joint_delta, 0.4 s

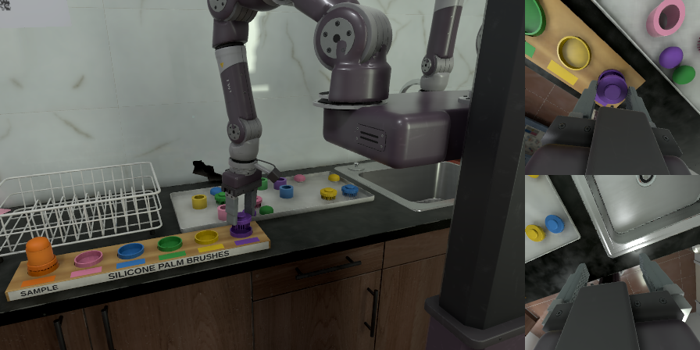R joints 12 9 50 115 -5 -1 5, 327 -245 200, 12 -3 -99, -21 -98 0, 94. L joints 30 47 38 107 0 -17 0, 307 330 72, 9 5 -99, 50 -87 0, 54. Torso joints 914. Base. Camera -492 554 451, 89 -32 -31, -34 -94 -2

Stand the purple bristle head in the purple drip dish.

L501538505468498489495496 B500500500
